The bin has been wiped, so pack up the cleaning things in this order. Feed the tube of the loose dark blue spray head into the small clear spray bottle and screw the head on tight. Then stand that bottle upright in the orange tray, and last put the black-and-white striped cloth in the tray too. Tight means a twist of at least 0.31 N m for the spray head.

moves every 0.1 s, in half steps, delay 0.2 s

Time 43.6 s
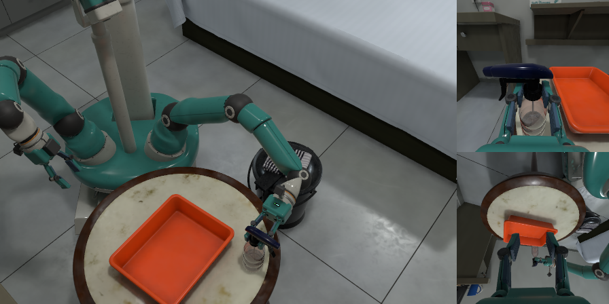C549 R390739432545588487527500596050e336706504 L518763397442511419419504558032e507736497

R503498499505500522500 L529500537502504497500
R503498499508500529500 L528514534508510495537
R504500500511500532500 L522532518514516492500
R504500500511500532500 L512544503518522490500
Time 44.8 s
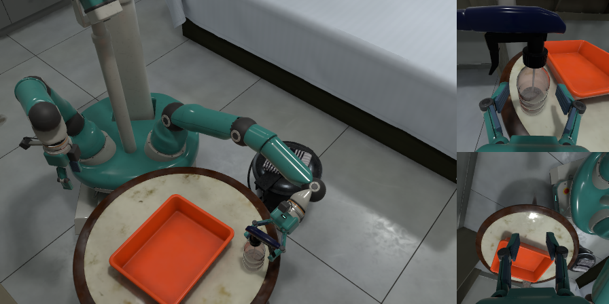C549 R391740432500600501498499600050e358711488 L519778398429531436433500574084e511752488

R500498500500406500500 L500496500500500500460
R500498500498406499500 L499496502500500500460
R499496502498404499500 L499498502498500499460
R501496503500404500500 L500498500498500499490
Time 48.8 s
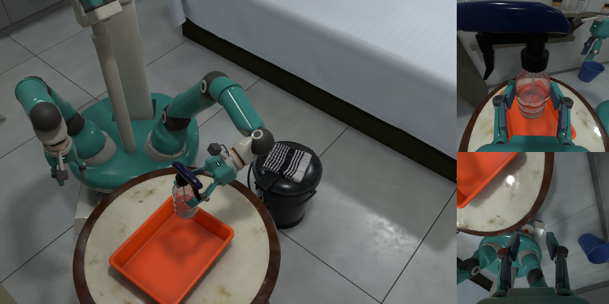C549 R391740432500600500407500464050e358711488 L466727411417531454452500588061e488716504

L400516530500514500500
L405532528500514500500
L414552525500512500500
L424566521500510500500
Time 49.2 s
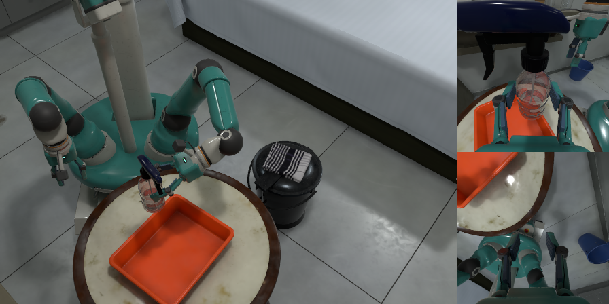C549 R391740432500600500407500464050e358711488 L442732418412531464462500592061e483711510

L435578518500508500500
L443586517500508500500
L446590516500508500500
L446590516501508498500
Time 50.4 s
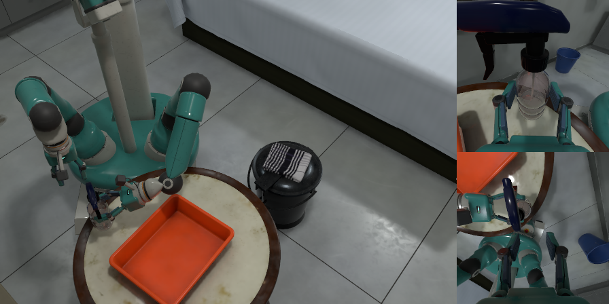C549 R391740432500600500407500464050e358711488 L398775430407531482481500598061e472714495

L478496505
hold
hold
hold
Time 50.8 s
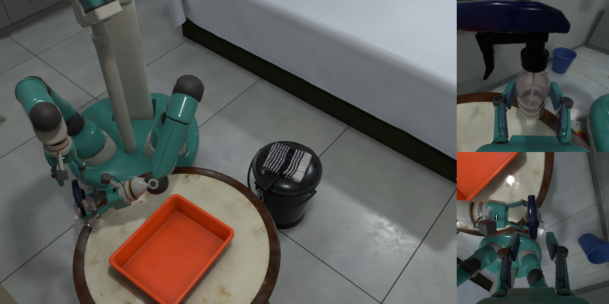C549 R391740432500600500407500464050e358711488 L392776432406531484484500599061e469714494

hold
R499512502
R499526502
R498536499
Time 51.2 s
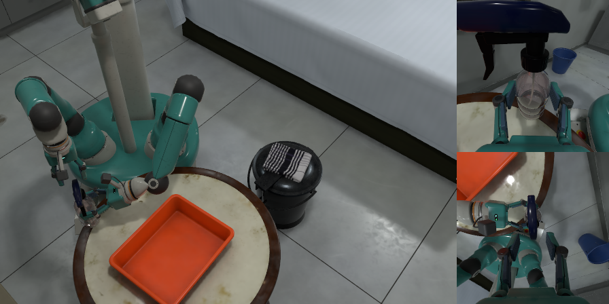C549 R391741432500600500407500464050e357711488 L392776432406531484483500599061e470714494

R500538500501498498500
R500534500
R499526502
R499514502
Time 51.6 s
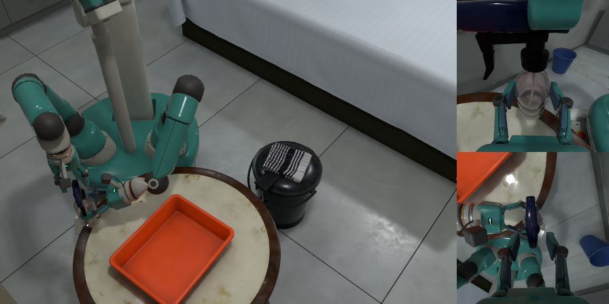C549 R391749432500600501407500463050e354710490 L392776432406531484483500599061e470714494

hold
R500496500
R500496500500500500460
R500498500500500500460
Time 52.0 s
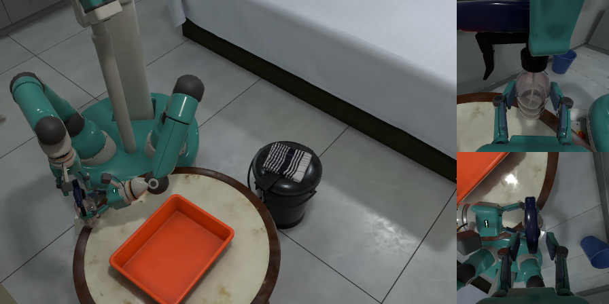C549 R391751432500600501407501463050e353710491 L392776432406531484483500599061e470714494

R500498500500500500460
hold
R499496502500500500460
R499496502498500499469
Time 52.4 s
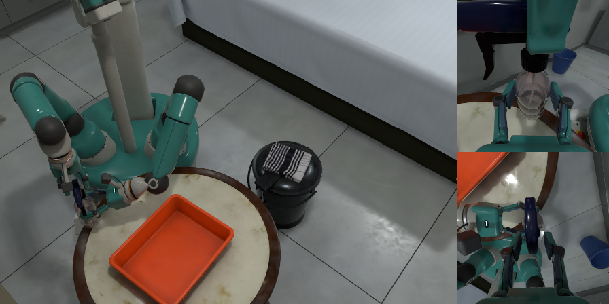C549 R391751432500600501407501463030e353710490 L392776432406531484483500599061e470714494

hold
hold
hold
hold
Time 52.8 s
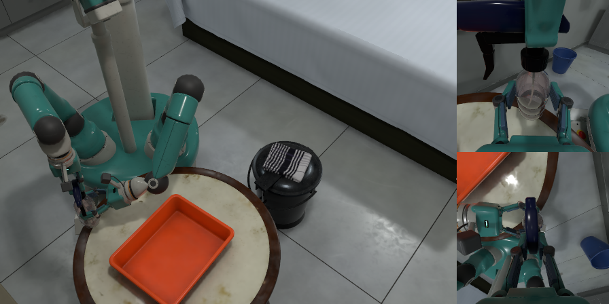C549 R391751432501600500407501463017e353710491 L392776432406531484483500599061e469714494

R500498500500524500500
R500498500500550500500
R500498500500578500500 L499498502500496500500
R500498500499600502500 L501496503500494500500
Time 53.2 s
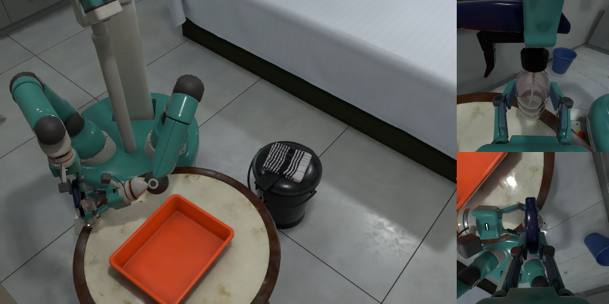C549 R391751432501600500402501480017e353710491 L392776432406531484484500599061e469714494

R500496500499608502500 L501496503500494500500
R500498500499610502500 L502496501500492500500
R500498500499612502500 L500498500500490500500
R499498502499612502500 L499496502500490500500
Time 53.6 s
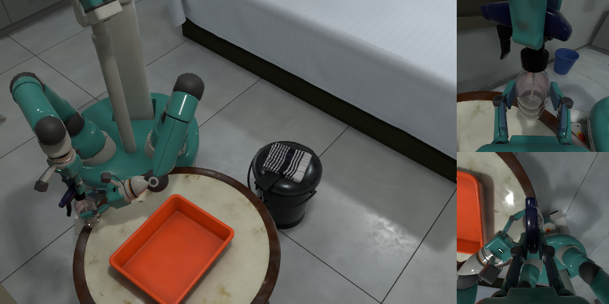C549 R391751432501600500416500554017e353710491 L392776432407531480479500598061e470713496

R499498502500612500500 L501496503500490500500
R500496500500612500500 L502496501500488500500
R500498500500612500500 L500496500500488500500
R499498502499610502500 L500498500500488500500
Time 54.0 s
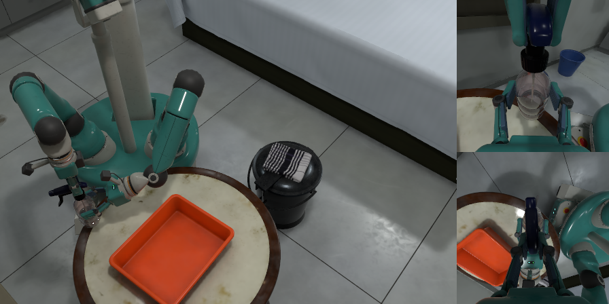C549 R391751432501600500484500599017e353710491 L391776432409531472471500596061e470712498

R499498502500610500500 L500496500500486500500
R500498500500612500500 L502498501500486500500
R499498502500612500500 L500496500502486501500
R501498503502612501500 L500498500502486501500
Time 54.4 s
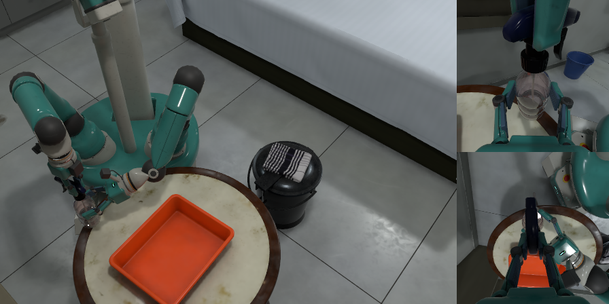C549 R391752432501600500562500578017e353710491 L391776432412531464462501592061e469710501

R499498502500612500500 L500496500502486501500
R501498503500610500500 L502498501500488500500
R501498503500610500500 L500496500500488500500
R500498500500612500500 L500496500502488501500
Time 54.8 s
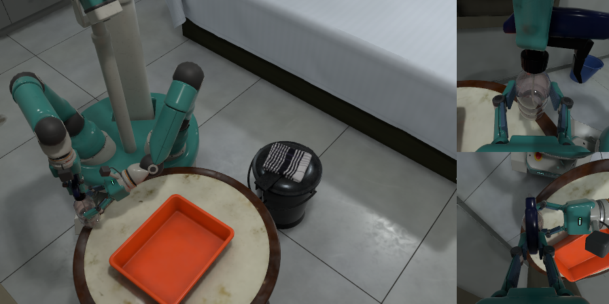C549 R391752432500600500600500497017e353710491 L392776432416531454452501588061e469709503

R499498502502612501500 L500496500502488501500
R502498501500612500500 L500498500500490500500
R501498503500612500500 L500498500500490500500
R499498502500610500500 L500498500501492498500
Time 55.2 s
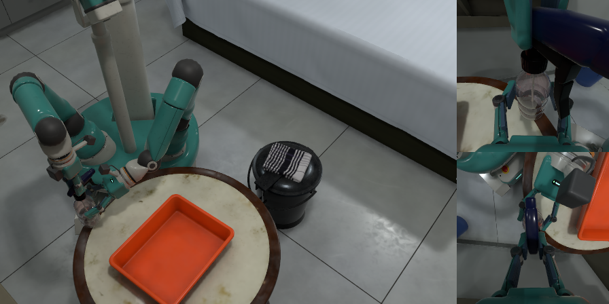C549 R391752432500600500572500431017e353710491 L392776432420530448446500584061e468708505

R499498502500610500500 L500498500501494498500
R499496502500610500500 L500496500500494500500
R502496501500598500500
R500498500500582500500 L499496502500498500500
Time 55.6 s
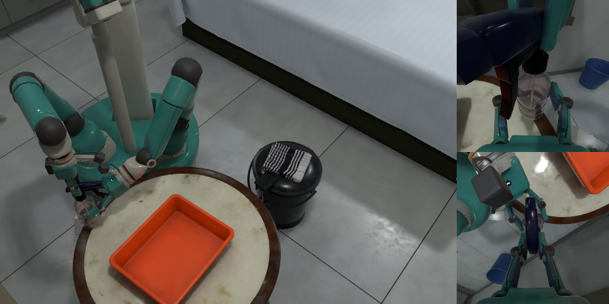C549 R391752432500600500499500400017e353710491 L392776432423531444442500581061e468708506

R500498500500566500500 L500498500
R500498500500556500500 L499498502500498500500
R502498501500548500500
R500496500500540500500
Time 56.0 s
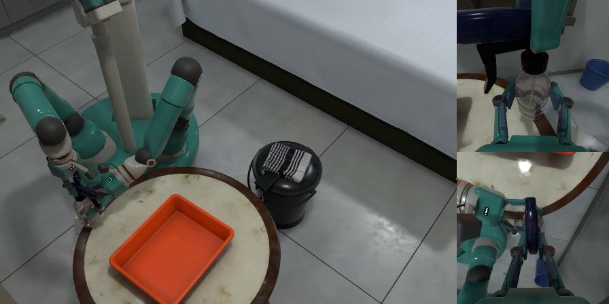C549 R391752432500600500450500414017e353710491 L391776432423531444441500581061e468708506

R500496500498530499500
R500496500498522499500
R500496500500514500500
hold
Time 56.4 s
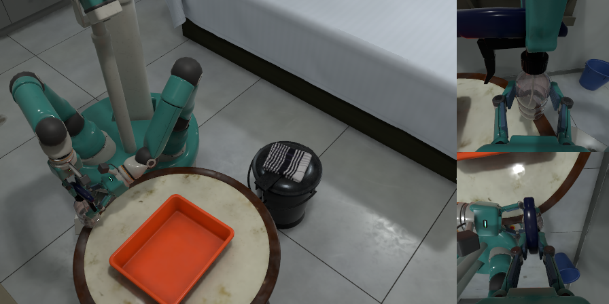C549 R391752432500600500433500426017e352709491 L391776432423531445442500581061e468708506

hold
R500496500501504498531
L501496498
hold
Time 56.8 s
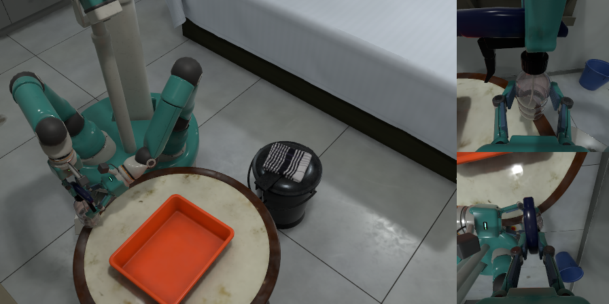C549 R391752432500600500431500427018e353710491 L391776432423531445442499581061e468708506

hold
hold
hold
R502494501
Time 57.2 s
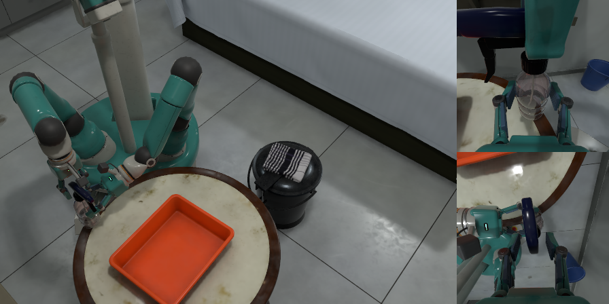C549 R391752432500600500430501428048e353710491 L391776432424531443440500580061e467708506

R502480501
R496464502
R477456507
R458456512 L503494499
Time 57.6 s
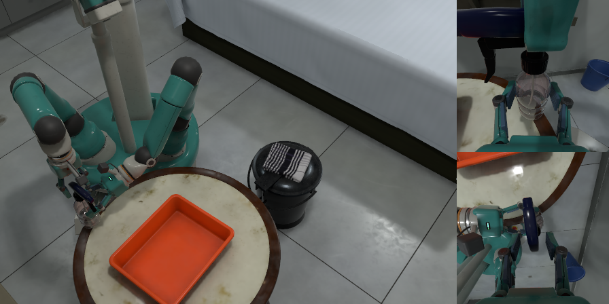C549 R390747432500600500430501428048e354710490 L391776432424531443440500580061e468708506

R433468517 L515486491500496500500
R414482522 L530474478500492500500
R404490526 L546460463500488500500
R407490525 L561450451500482500500
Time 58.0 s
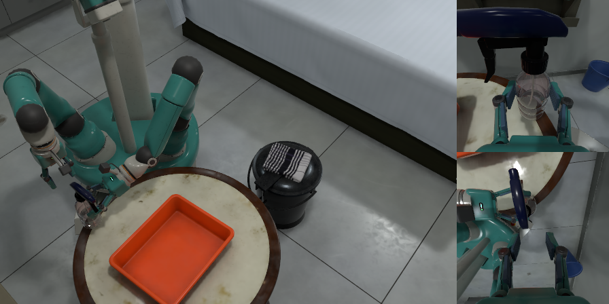C549 R377742435501600500430501429048e346708495 L395773430425531441438500579061e469707508

R414490525 L569444446500480500500
R424490521 L573442442498478499500
R440492517 L576444441498476499500
R458494512 L580452439500476500500
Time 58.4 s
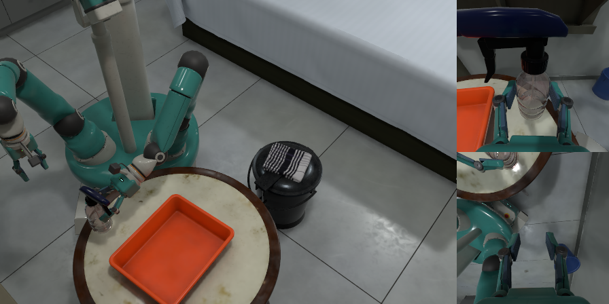C549 R358741440501600500430501428048e335706504 L409762418434531431428500569061e473706514

R478496505 L584466436500476500500
R494498501499500502500 L585482435500476500500
L586496433499474502500
L581510437497476501500
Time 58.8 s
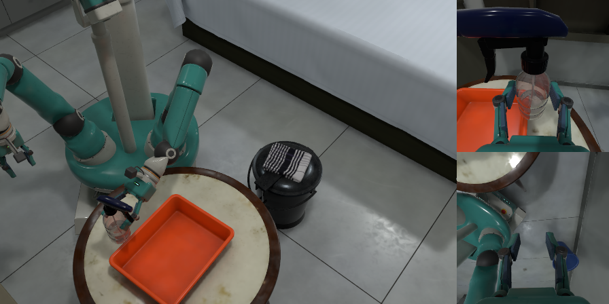C549 R353740442500600500430500428048e333706507 L427756404447531421417500556061e476707513

L555542456498482499500
L530566478500490500500
L511572493
L504564498
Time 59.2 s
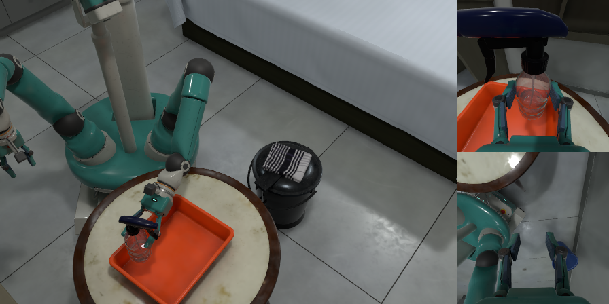C549 R353740442500600500430500428048e333706507 L439764395458531415410500544061e477711506

L499546502
L499530502
L499520502
L500516500
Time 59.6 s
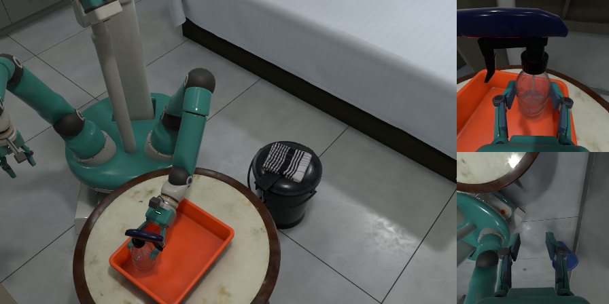C549 R353740442500600500430500428048e333706507 L439775394458531414410500544061e478714500

L500506500
L499500502
hold
hold
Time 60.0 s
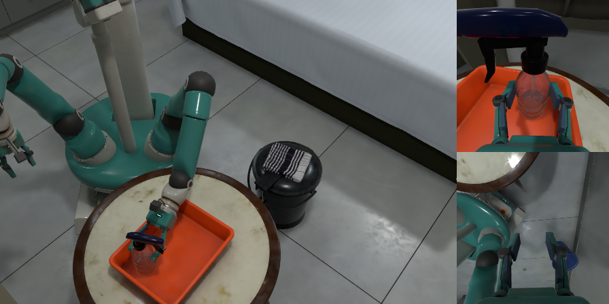C549 R353740442500600500430500428048e333706507 L440778394458531414410500544061e478714498

L499500502500500500517
hold
hold
hold
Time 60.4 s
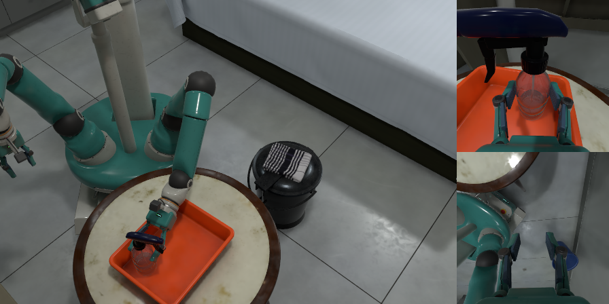C549 R353740442500600500430500428048e333706507 L439778394458531414410500544063e478714498

hold
hold
L505494510
L514492527
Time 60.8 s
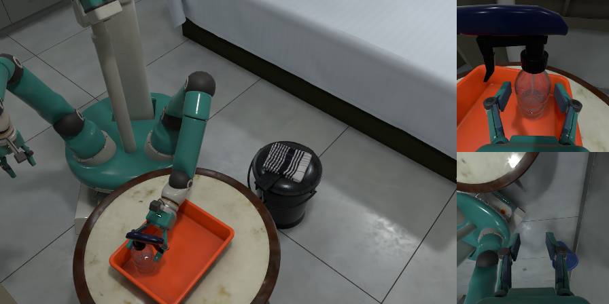C549 R353740442500600500430500428048e333706507 L439778394458531414410500544078e478714498

L522484544
L526474556
L528456557
L526434549501502498500
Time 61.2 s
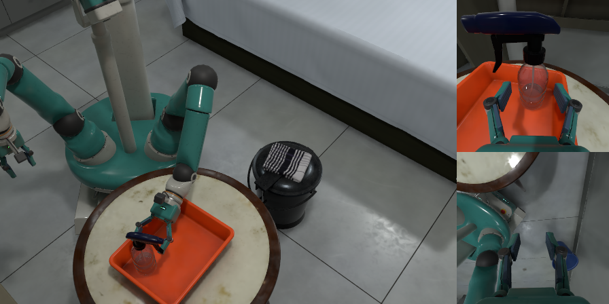C549 R353740442500600500430500428048e333706507 L444774405458530414410500544078e480711507

L532434543497510493500
L545456542494520487500
L553484540493526481500
L556498539492530479500
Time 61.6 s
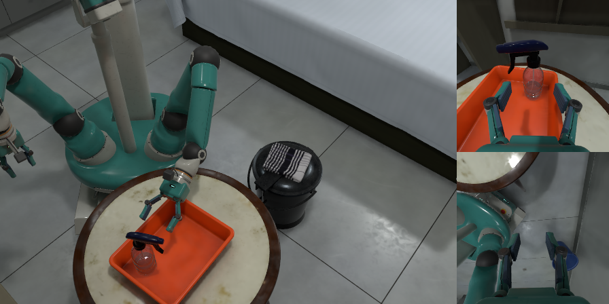C549 R353740442500600500430500428048e333706507 L451764413454530417414506550078e481707522

L556504539492532479500
L558504540492532479500
L556504542491532480486
L558504540491532480500
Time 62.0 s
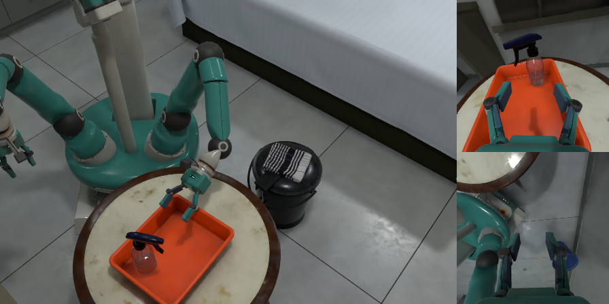C549 R353740442500600500430500428048e333706507 L463764422441534427429522567078e484708525

L556504539492532479500
L556504539492532479500
L558504540492532479500
L559504541492532479500
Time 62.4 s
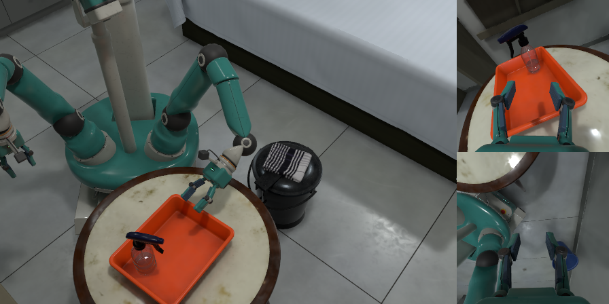C549 R353740442500600500430500428048e333706507 L477765432430540441454538580064e488710524

L558504540491532480500
L558504540489532479500
L558504540489532479500
L558504540491532480500
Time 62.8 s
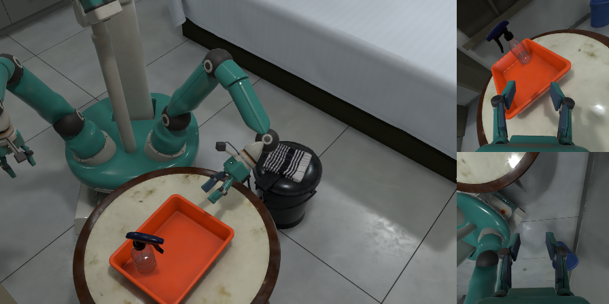C549 R353740442500600500430500428048e333706507 L488766440425547453476547585064e492713521

L559506538492532479500
L559504538492532479500
L558504540491534480500
L558506543489534479500
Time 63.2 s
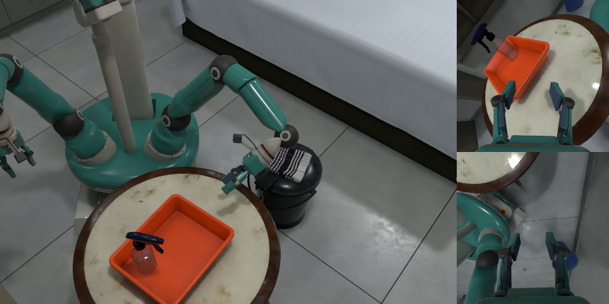C549 R353740442500600500430500428048e333706507 L501767448424556467504554584064e497716518

L555510544489532479500
L552514546492532479500
L550520549492532479500
L545524553489532479500
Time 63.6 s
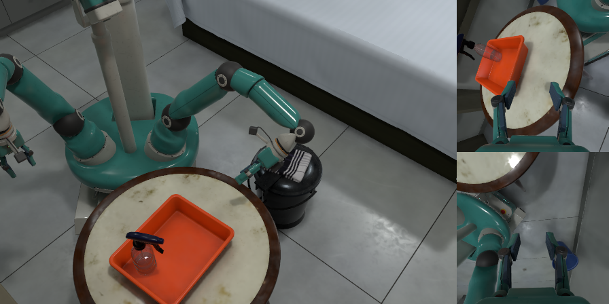C549 R353740442500600500430500428048e333706507 L513770458427566480531557576064e501720516

L543528557489532479500
L539532559492532479500
L538534561492532479500
L538534561492532479500
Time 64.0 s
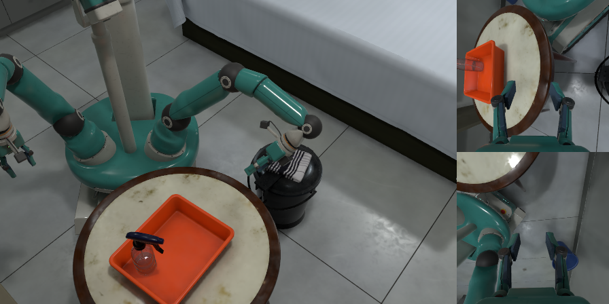C549 R353740442500600500430500428048e333706507 L522776470435575492556556561064e503721518

L538534561492532479500
L539534559492532479500
L539534559492530479500
L538534561492530479500
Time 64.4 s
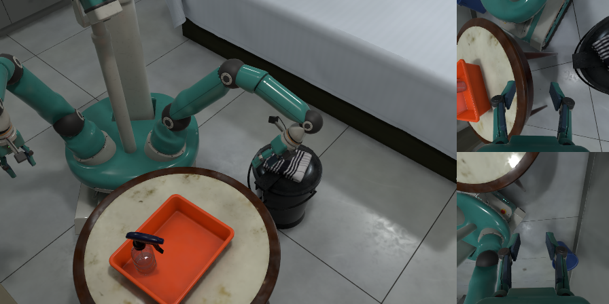C549 R353740442500600500430500428048e333706507 L530784483446584500577549542064e503720521

L538534561492532479500
L539532559490532478500
L537532558490530478500
L537532558492530479500
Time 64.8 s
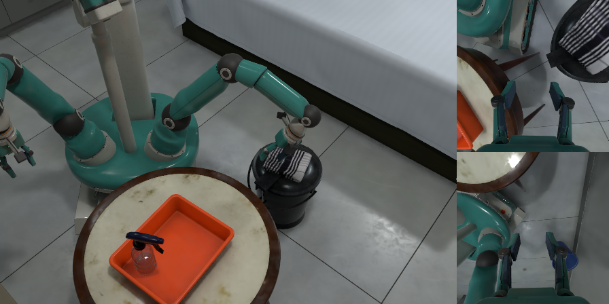C549 R353740442500600500430500428048e333706507 L540793498463593505592536516064e501718526

L539534559492530479500
L539534559492532479500
L538532561492532479500
L539532559492530479500
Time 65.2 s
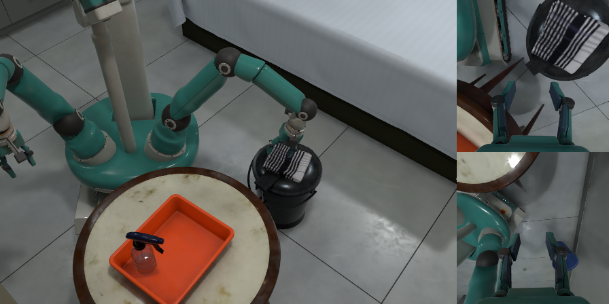C549 R353740442500600500430500428048e333706507 L547800509477597506597524495064e499716530

L537532558492530479500
L536530555492530479500
L533526549493526481500
L525522539494520487500
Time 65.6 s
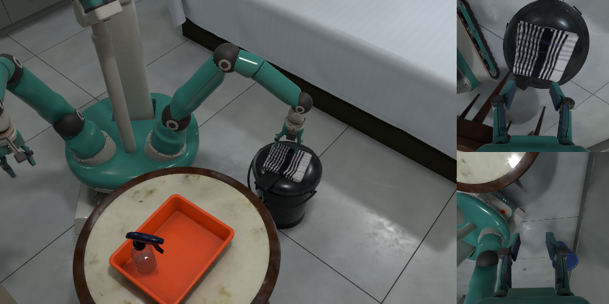C549 R353740442500600500430500428048e333706507 L556808523494600502595506469064e498715534

L517514527496514491500
hold
hold
hold
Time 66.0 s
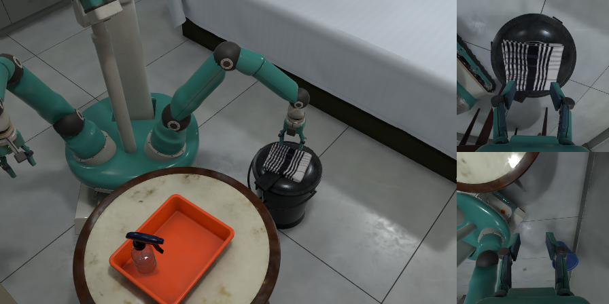C549 R353740442500600500430500428048e333706507 L559811528500600500592500461064e498715536

L500498500
hold
hold
L500516500
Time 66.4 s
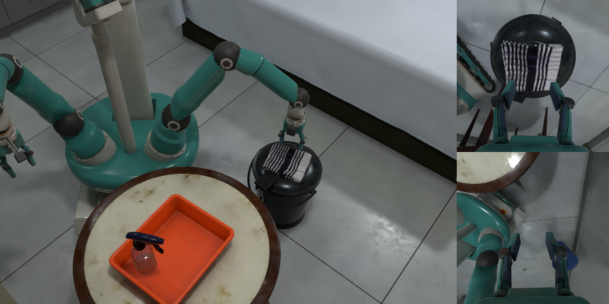C549 R353740442500600500430500428048e333706507 L559811527500600500592500462064e498715536

L498538499
L497562498
L498572496
L499568497
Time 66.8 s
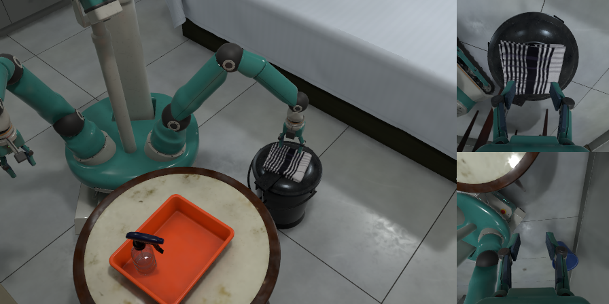C549 R353740442500600500430500428048e333706507 L559819527500600500592500462064e502717536

L498554499
L498538499
L498526499
L500520500
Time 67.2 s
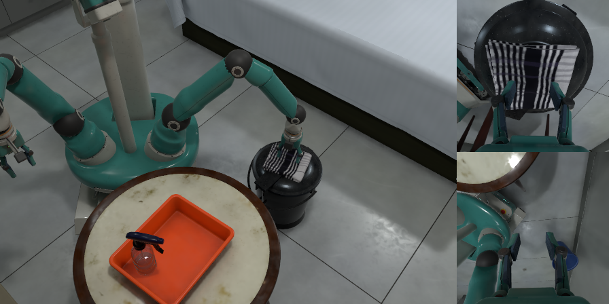C549 R353740442500600500430500428048e333706507 L558832527500600500592500462064e508723535

L500518500500500500488
hold
L500498500500500500490
L500496500500500500490
